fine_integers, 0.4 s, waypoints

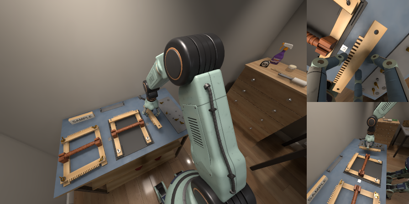R 464 -3 85, 0 0 -100, 9 -100 0, 42, tips 0 -35 147, 21 14 146, -23 15 145. Base. Camera 44 177 710, 61 -28 -74, -42 -91 0
46374,-329,8500,-31365,-1370,4,4199,0,-3502,14675,2058,1421,14555,-2269,1457,14486,0,0,0

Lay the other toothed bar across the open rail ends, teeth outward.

41893,6406,9818,-30072,-9129,178,2732,0,-2535,14436,1959,609,14352,-2270,847,14387,0,11,0
